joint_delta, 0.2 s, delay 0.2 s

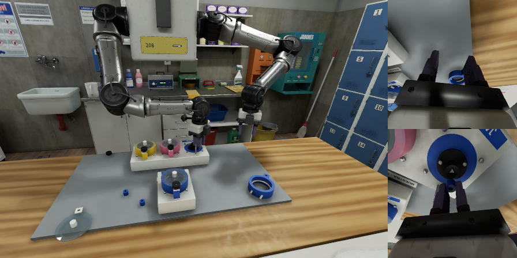R joints 41 -1 -91 88 41 -88 45, 303 127 104, 0 1 -100, -71 71 1, 16. L joints 52 71 -97 121 54 -62 36, 316 348 150, 0 0 -100, 42 91 0, 50. Torso joints 574. Base. Camera 1000 -37 504, -89 18 -42, 19 98 2

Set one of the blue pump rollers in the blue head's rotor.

R492497492474493523491485 B500500500
